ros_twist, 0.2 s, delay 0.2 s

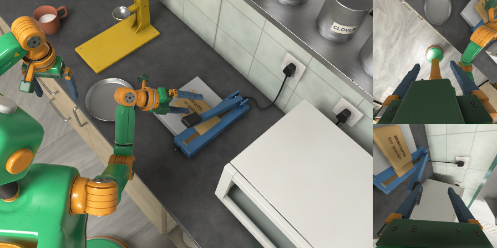R 442 -384 250, 26 -84 -48, 14 -46 87, 70. L 328 -32 440, 0 0 -100, 0 -100 0, 80. Camera -175 -359 1281, 47 -1 -88, 6 -100 4

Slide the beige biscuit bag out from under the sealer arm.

right_twist: {linear: {x: 0.148, y: -0.048, z: -0.176}, angular: {x: 0.13, y: 0.05, z: 0.65}}
right_gripper: {position: 0.071}
left_twist: {linear: {x: -0.001, y: -0.001, z: 0.000}, angular: {x: 0.00, y: 0.00, z: 0.00}}
left_gripper: {position: 0.080}
